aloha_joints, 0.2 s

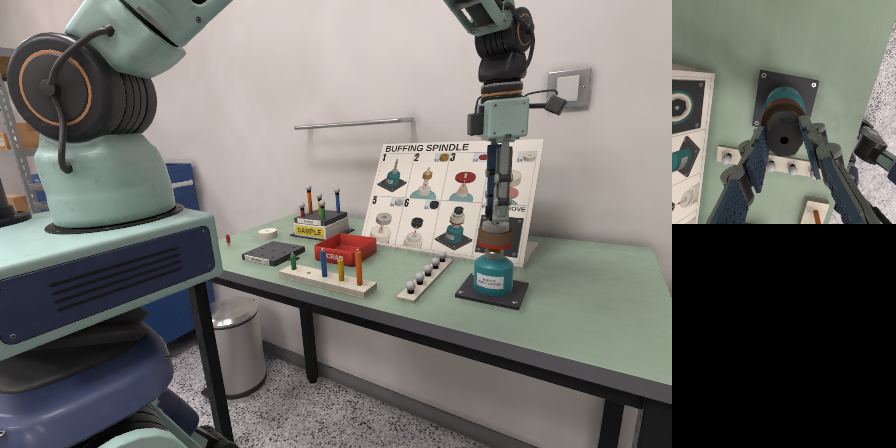R joints 50 49 33 79 -29 60 -133, 544 -290 168, 1 -1 -100, -85 -53 0, 35. Torso joints 378. Base. Camera -117 -495 328, 72 65 -26, 65 -75 -7
[0.867, 0.857, 0.582, 1.384, -0.508, 1.040, -2.322, 0.26, 0.378, 0.000, 0.000, 0.000]

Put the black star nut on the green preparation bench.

[0.925, 0.882, 0.680, 1.389, -0.588, 1.066, -2.738, 0.00, 0.379, 0.000, 0.000, 0.000]
